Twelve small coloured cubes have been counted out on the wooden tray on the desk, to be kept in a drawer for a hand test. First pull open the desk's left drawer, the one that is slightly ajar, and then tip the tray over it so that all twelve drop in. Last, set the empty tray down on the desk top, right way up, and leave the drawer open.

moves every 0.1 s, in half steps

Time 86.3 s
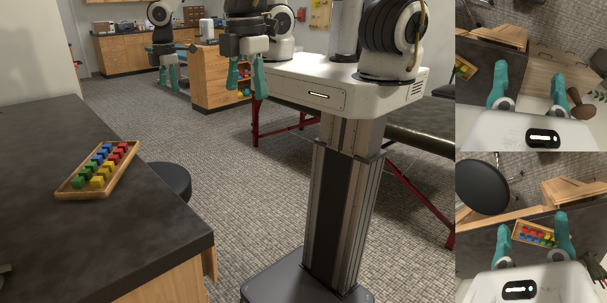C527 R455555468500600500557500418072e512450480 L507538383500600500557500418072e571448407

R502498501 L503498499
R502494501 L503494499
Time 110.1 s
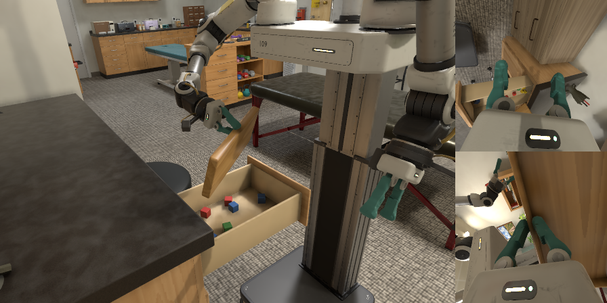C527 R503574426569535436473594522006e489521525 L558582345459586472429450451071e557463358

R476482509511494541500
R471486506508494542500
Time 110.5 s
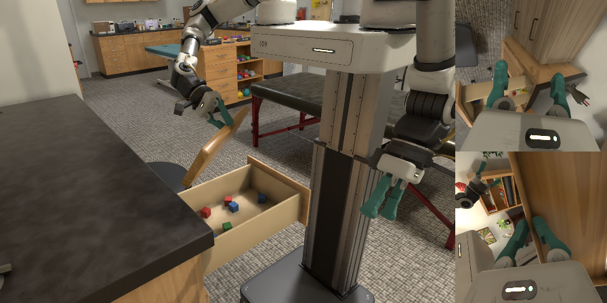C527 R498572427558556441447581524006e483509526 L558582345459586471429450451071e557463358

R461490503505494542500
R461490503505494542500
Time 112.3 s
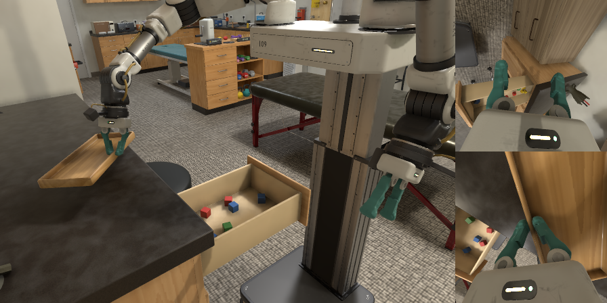C527 R419589428490593465401493510006e469501498 L558582345459586471429450451071e557463358

R455552506505498515500
R481554505503500511500
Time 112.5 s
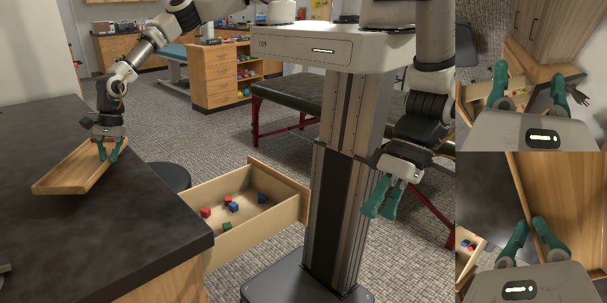C527 R413596429485593467401487509006e470505493 L558582345459586472429450451071e557463358

R498546503
R504536505
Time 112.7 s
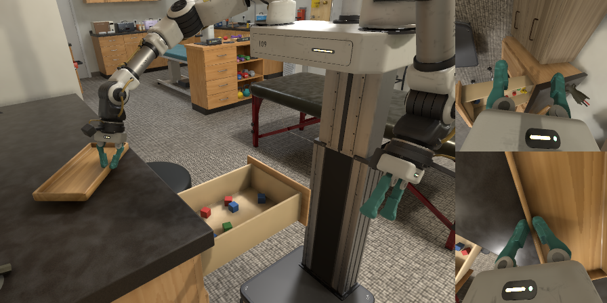C527 R413600429484593467401486509006e470509491 L558582345459586471429450451071e557463358

R505520503
hold
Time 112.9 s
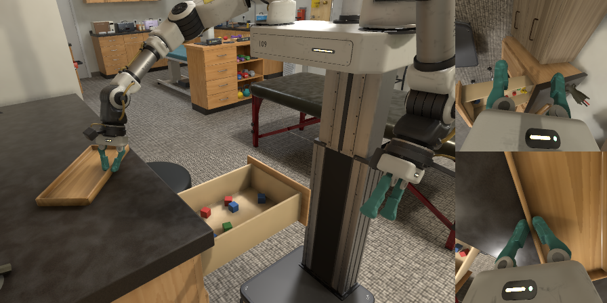C527 R413602429483593467401486509007e471511490 L558582345459586471429450451071e557463358

hold
R502500501500500500520
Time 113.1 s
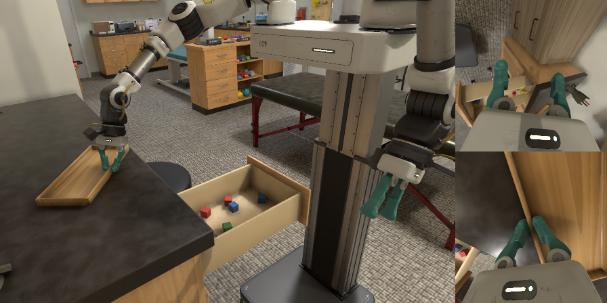C527 R413602429483593467401486509007e471511490 L558582345459586472429450451071e557463358

hold
hold
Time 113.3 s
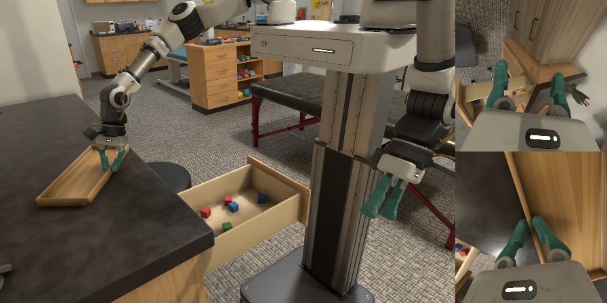C527 R413602429484593467401486509007e471511490 L558582345459586472429450451071e557463358

hold
hold
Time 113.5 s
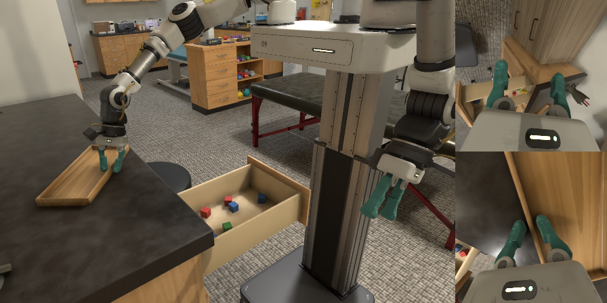C527 R413602429484593467401486509018e471511490 L558582345459586472429450451071e557463358

hold
R503494502
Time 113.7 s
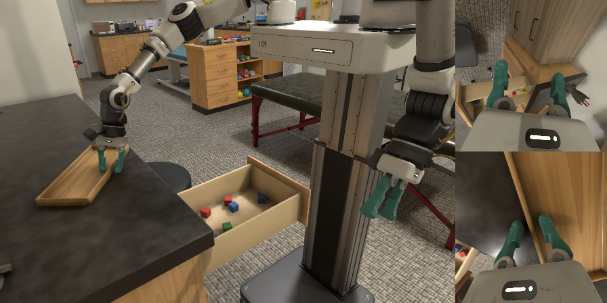C527 R413602429484593467401486509027e471511490 L558582345459586472429450451071e557463358

R503474502
R506452501500500500508
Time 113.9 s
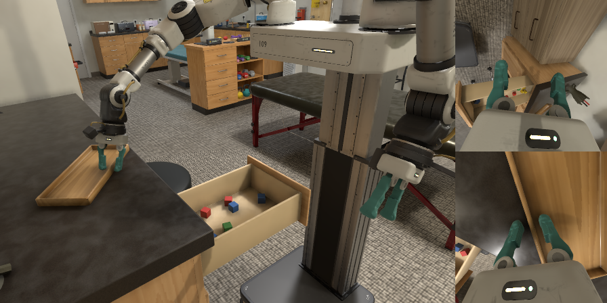C527 R413600429483593467401486509031e471510491 L558582345459586472429450451071e557463358

R516430500
R532420500500500500519
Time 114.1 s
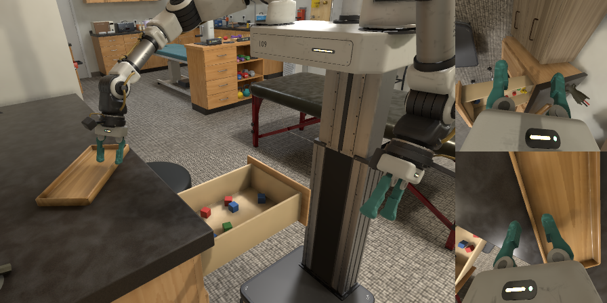C527 R415593429483593467402485509039e470505494 L558582345459586472429450451071e557463358

R551416500
R567420500500500500518
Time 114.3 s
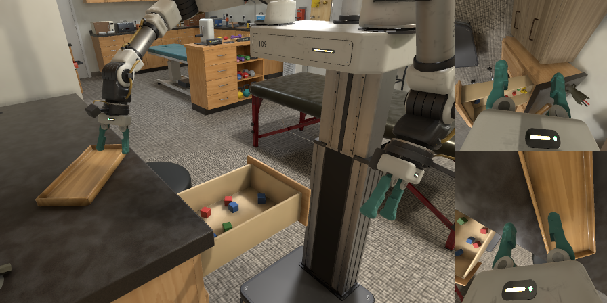C527 R420585429483593467402485510058e469496498 L558582345459586472429450451071e557463358

R570430500
R563442500500500500506
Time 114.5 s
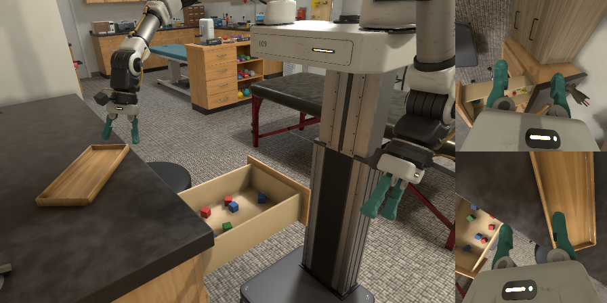C527 R427578429482593467402484510071e469488502 L558582345459586472429450451071e557463358

R548458498
R533470499
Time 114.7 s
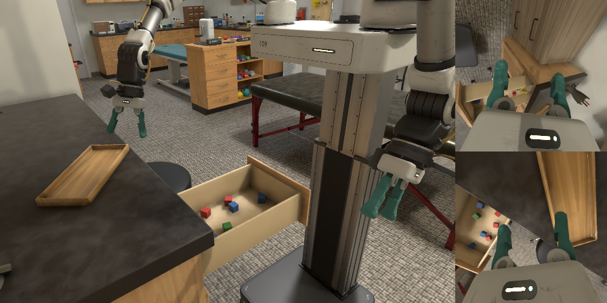C527 R431575429482593468402484510072e470483503 L558582345459586472429450451071e557463358

R517482499
R507492500
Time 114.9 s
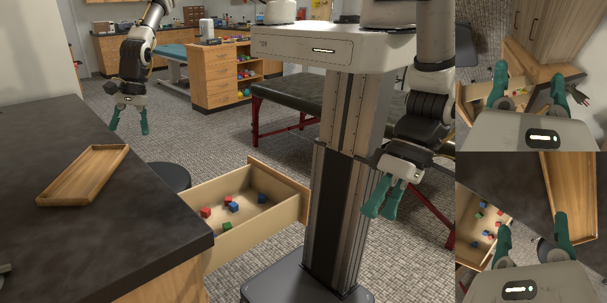C527 R432574429482593467402485510072e470481504 L558582345459586472429450451071e557463358

hold
hold
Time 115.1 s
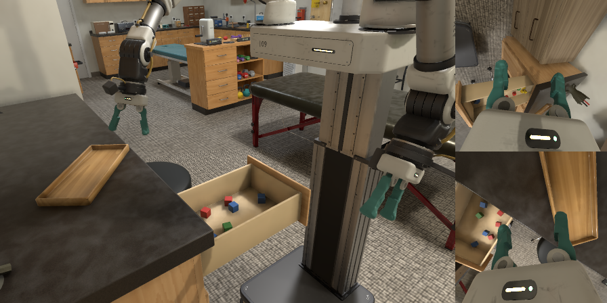C527 R432574428482593467402485510072e470481504 L558582345459586472429450451071e557463358

hold
hold
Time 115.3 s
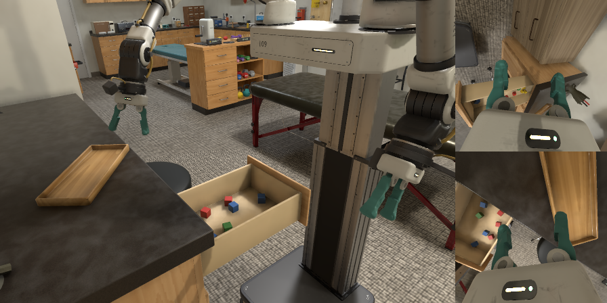C527 R432573428483593467402485510072e470481504 L558582345459586472429450451071e557463358

hold
hold
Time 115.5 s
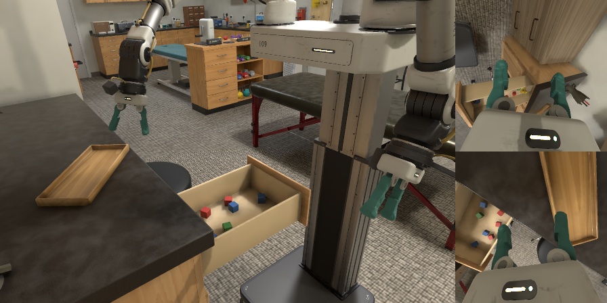C527 R432573428483593467402485510072e470481504 L558582345459586472429450451071e557463358

hold
hold
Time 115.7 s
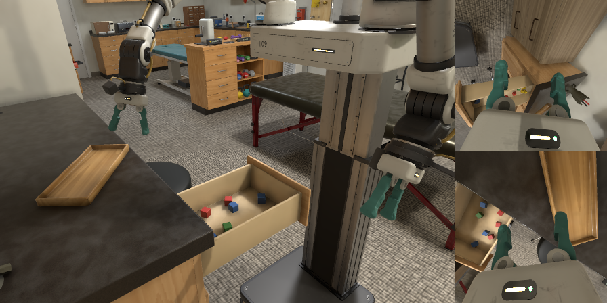C527 R432573428483593467402485510072e470481504 L558582345459586472429450451071e557463358

done
